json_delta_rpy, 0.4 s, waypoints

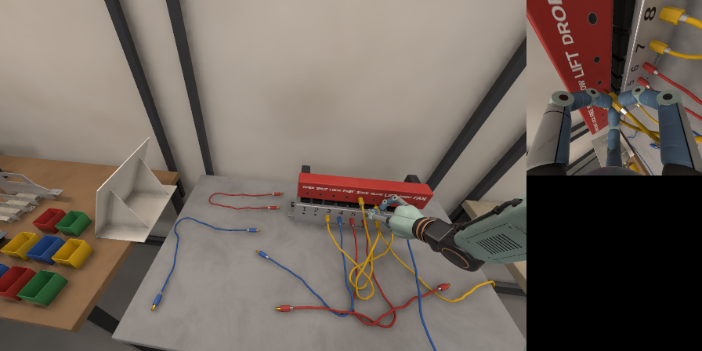R 546 -76 1029, 78 35 -53, -63 42 -65, 12, tips 0 -12 130, 14 7 132, -13 7 131. Base. Camera 53 222 1565, 75 11 -66, 14 -99 0

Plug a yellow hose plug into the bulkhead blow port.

{"arm": {"position": {"x": 3.1, "y": -0.5, "z": 0.0}, "grip": 0.00, "thumb": {"thumb_x": 0.0, "thumb_y": -1.0, "thumb_z": 1.1}, "index": {"index_x": -13.0, "index_y": -3.0, "index_z": -9.0}, "middle": {"middle_x": 10.3, "middle_y": -1.0, "middle_z": -5.3}}, "base": {"forward": -0.1, "left": 0.1, "turn_left": 0.0}}
